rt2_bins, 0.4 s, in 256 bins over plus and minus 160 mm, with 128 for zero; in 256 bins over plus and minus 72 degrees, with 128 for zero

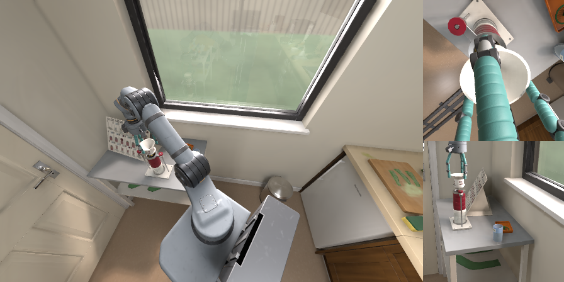R 645 -110 317, -1 0 -100, 47 -88 -1, 95. Base. Camera -12 106 989, 40 -54 -75, -80 -60 0

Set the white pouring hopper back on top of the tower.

0 132 132 115 128 128 128 71 128 128 128
